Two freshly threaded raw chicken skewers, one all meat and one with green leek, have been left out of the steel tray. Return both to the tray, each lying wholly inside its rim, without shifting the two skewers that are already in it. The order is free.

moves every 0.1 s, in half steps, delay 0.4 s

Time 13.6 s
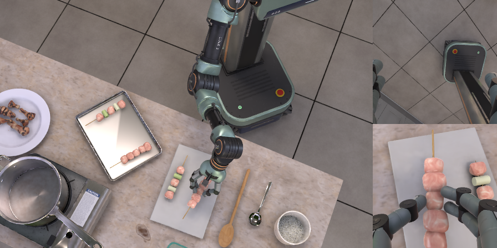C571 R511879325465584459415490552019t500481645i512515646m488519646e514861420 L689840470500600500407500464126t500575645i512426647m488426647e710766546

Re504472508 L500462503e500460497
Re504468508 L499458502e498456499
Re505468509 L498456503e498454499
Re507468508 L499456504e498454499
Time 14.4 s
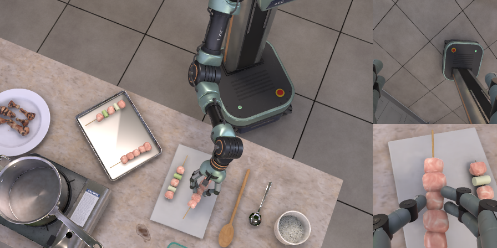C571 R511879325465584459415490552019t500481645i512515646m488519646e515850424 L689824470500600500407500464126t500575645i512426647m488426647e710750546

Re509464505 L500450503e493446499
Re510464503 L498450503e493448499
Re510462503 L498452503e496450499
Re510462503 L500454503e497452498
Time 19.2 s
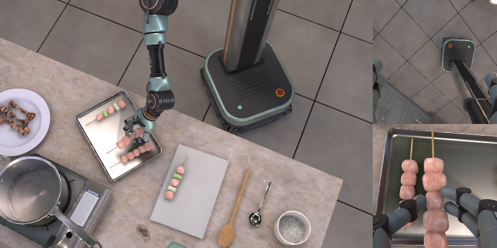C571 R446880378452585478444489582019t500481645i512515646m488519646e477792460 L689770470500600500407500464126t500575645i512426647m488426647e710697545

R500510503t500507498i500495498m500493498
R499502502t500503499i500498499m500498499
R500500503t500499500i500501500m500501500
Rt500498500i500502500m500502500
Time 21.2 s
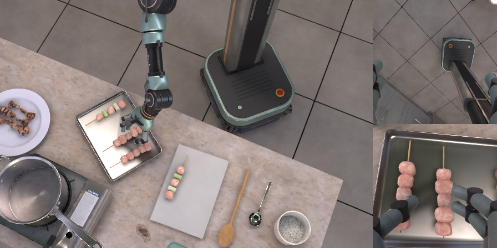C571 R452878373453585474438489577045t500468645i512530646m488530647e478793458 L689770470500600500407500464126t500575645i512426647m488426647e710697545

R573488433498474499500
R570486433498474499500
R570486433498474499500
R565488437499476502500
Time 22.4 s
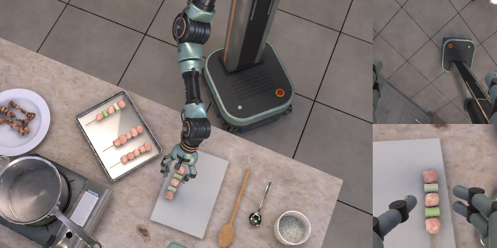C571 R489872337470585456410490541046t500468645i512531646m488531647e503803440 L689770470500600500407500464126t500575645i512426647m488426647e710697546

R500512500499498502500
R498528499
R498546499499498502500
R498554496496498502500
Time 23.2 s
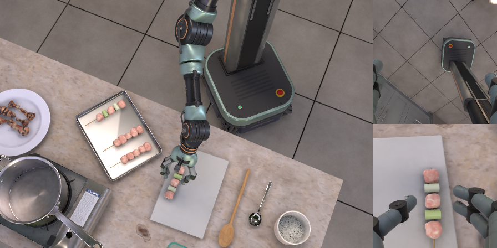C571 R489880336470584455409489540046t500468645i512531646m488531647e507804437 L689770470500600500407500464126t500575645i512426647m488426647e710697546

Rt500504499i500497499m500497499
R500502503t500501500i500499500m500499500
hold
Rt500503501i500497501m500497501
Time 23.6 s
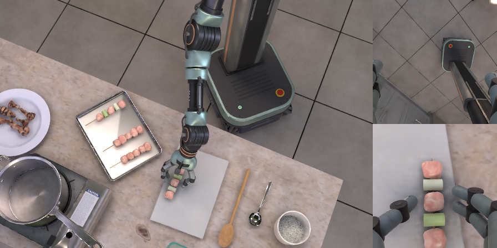C571 R488889335470583454409489540042t500470645i512529646m488529647e512803433 L689770470500600500407500464126t500575645i512426647m488426647e710697546

Rt500504500i500496500m500495500
Rt500505500i500495500m500495500
Rt500505500i500495500m500494500
Rt500505500i500495500m500495500
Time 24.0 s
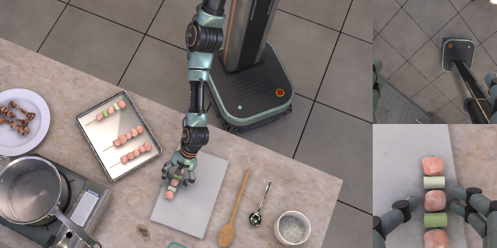C571 R488890336470583454409489540039t500472645i512528646m488527647e513803432 L689770470500600500407500464126t500575645i512426647m488426647e710697546

Rt500505500i500495500m500494500
Rt500500499i500495500m500499500
Rt500499500i500495500
Ri500495500
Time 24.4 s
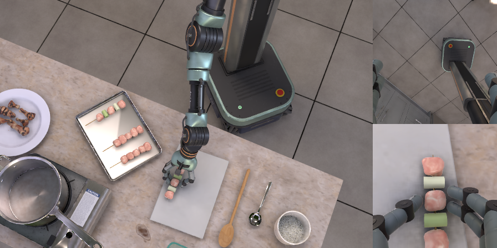C571 R488890336470583454409489540027t500477646i512522647m488521647e513803432 L689770470500600500407500464126t500575645i512426647m488426647e710697546

Ri500499500m500498499
Rt500505498i500498499m500495498
Rt500509497i500496498m500493498
R499494502t500511497i500494498m500492498
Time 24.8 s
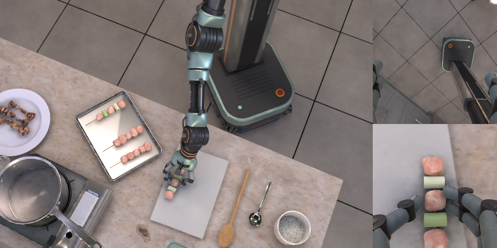C571 R488890336470583454409489540024t500477646i512517647m488520647e513803432 L689770470500600500407500464126t500575645i512426647m488426647e710697546

R499476502t500510497i500494498m500492498
R499456502i500494498m500492498
R500446503t500510497i500493498m500491498
R500452503m500491497
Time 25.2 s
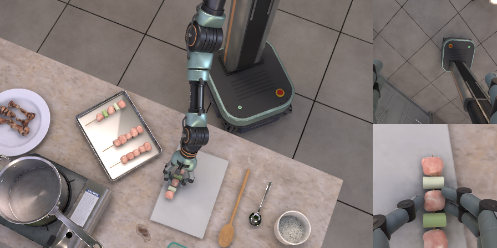C571 R488890336470583454409489540021t500479645i512516646m488519647e512803433 L689770470500600500407500464126t500575645i512426647m488426647e710697546

R500470503m500490497
hold
hold
hold
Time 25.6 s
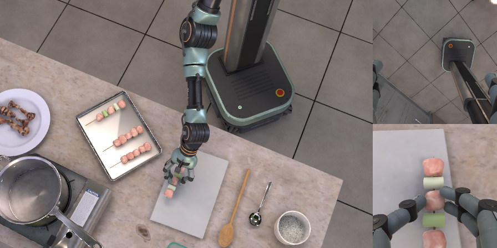C571 R488880336470583454409489540018t500481645i512514646m488518647e507804437 L689770470500600500407500464126t500575645i512426647m488426647e710697546

hold
hold
R498496503
R496496502
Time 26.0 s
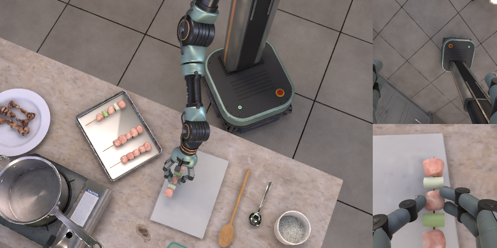C571 R489879336470583454409489540018t500481645i512514646m488518647e506804438 L689770470500600500407500464126t500575645i512426647m488426647e710697545

hold
hold
hold
R487498513500504500500
R469496526500508500500
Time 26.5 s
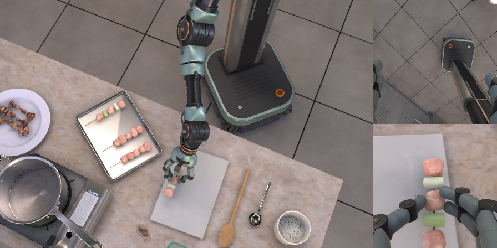C571 R488879336470583454409489540018t500481645i512514646m488518647e506804438 L689770470500600500407500464126t500575645i512426647m488426647e710697546

R447496545500512500500
R431496558500516500500
R421498565500520500500
R418498565500522500500
R418496565500520500500
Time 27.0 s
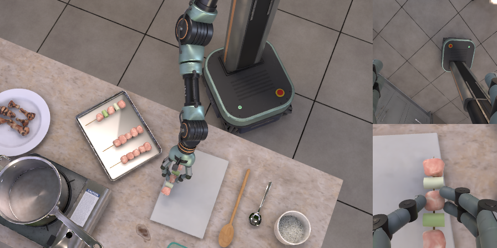C571 R484879339468583455411489544018t500480645i512514646m488518647e501803442 L689770470500600500407500464126t500575645i512426647m488426647e710697546

R421496565500520500500
R417496567500522500500
R420496567500520500500
R420496567500520500500
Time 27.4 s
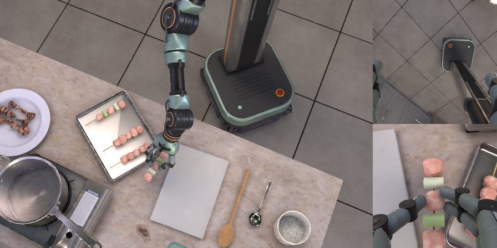C571 R468879352462583460418489556018t500480645i512514646m488518647e489800451 L689770470500600500407500464126t500575645i512426647m488426647e710697546

R421496565500520500500
R419496564500520500500
R421496565500520500500
R422502563502520501500
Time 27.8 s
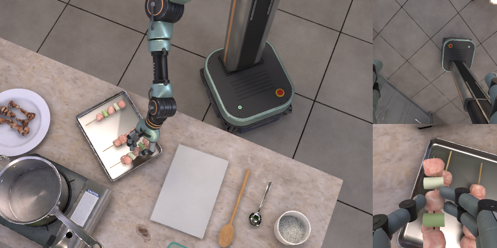C571 R450878366456583466427489567018t500480645i512514646m488518647e478792457 L689770470500600500407500464126t500575645i512426647m488426647e710697545

R430512557502518501500
R455534538500512500500
R480550520500506500500
R498548506
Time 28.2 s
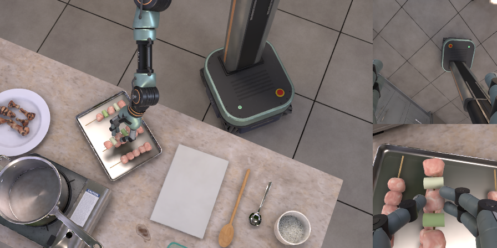C571 R434878379452583472437489577018t500480645i512514646m488518647e471785461 L689770470500600500407500464126t500575645i512426647m488426647e710697545

R502534501
R502520501
R500508503t500508497i500497499m500493497
R500502503t500503499i500499499m500497499
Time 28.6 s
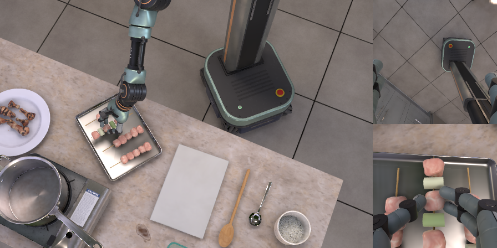C571 R425886386450583477443489582018t500480645i512514646m488518647e476791459 L689770470500600500407500464126t500575645i512426647m488426647e710697545

Rt500499500i500501500m500501500
Rt500498500i500502500m500502500
Rt500497500i500503500m500503500
R502500501t500496500i500504500m500504500
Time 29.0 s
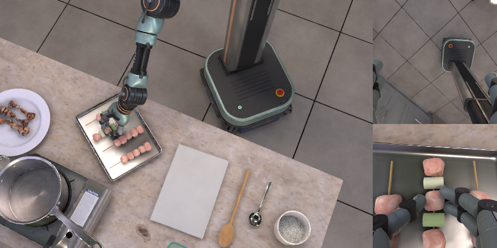C571 R425890386450583477443489582019t500480645i512514646m488518647e479793458 L689770470500600500407500464126t500575645i512426647m488426647e710697545

Rt500491500i500511500m500508500
Rt500494500i500510501
Rm500504500
hold
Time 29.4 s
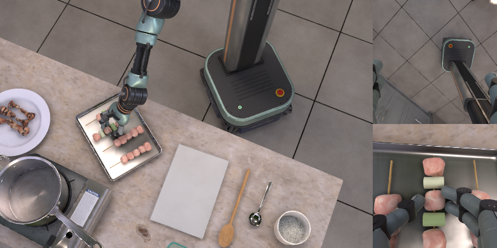C571 R425890386450583477443489582024t500478645i512517646m488521647e479794458 L689770470500600500407500464126t500575645i512426647m488426647e710697545

R499488502i500502500
R499472502
R501454498
R507434491498500499500
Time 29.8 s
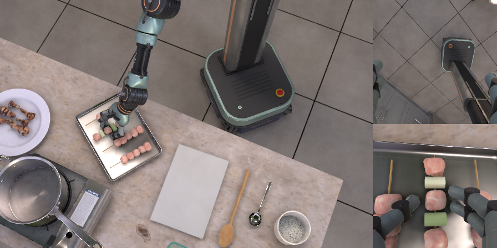C571 R425890386450583477443489582039t500471645i512526647m488528647e479794458 L689770470500600500407500464126t500575645i512426647m488426647e710697545

R518430474t500492500i500508500m500508500
R534436450t500483500i500517500m500517500
R545448433t500476500i500524500m500524500
R548454426
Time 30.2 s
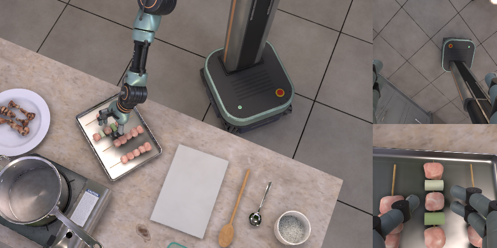C571 R426884385450583477443489582040t500471645i512528647m488528647e473787461 L689770470500600500407500464126t500575645i512426647m488426647e710697545

R547458427m500511499
R546458429
R539464441
R527474460
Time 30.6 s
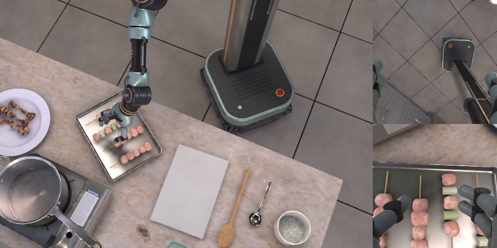C571 R433872374450583476443490582077t500452646i512546647m488546647e472785456 L689770470500600500407500464126t500575645i512426647m488426647e710697545

R515484478
R506492492
hold
hold
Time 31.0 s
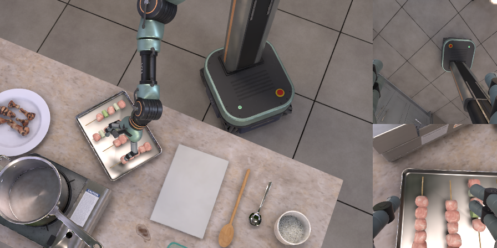C571 R441864360450583476443489582090t500446645i512553647m488553647e478788448 L689770470500600500407500464126t500575645i512426647m488426647e710697545

hold
hold
hold
R503498502
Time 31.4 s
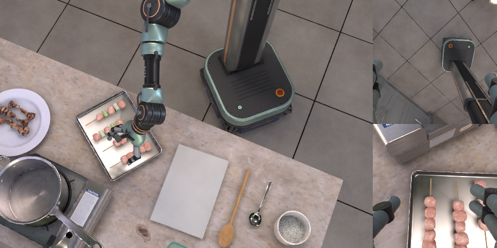C571 R443863358450583476443489582090t500446645i512553647m488553647e479789447 L689770470500600500407500464126t500575645i512426647m488426647e710697545

hold
R500498503
hold
hold
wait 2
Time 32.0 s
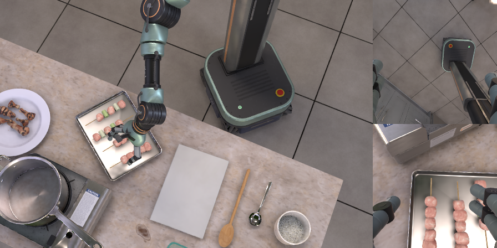C571 R443863358450583476443489582090t500446645i512553647m488553647e479789447 L689770470500600500407500464126t500575645i512426647m488426647e710697545

hold
hold
hold
hold
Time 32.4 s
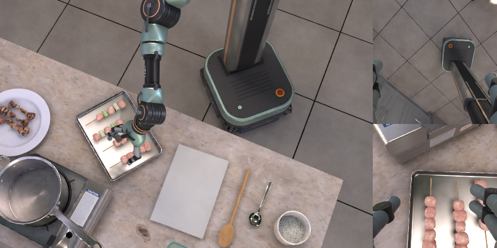C571 R443863358450583476443489582090t500446645i512553647m488553647e479789447 L689770470500600500407500464126t500575645i512426647m488426647e710697545

hold
hold
hold
hold
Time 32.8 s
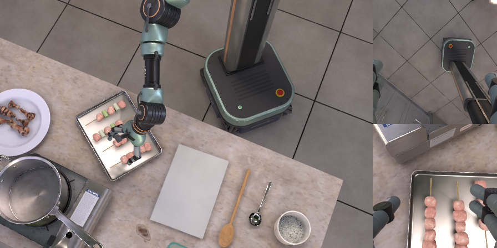C571 R443863358450583476443489582090t500446645i512553647m488553647e479789447 L689770470500600500407500464126t500575645i512426647m488426647e710697545

done
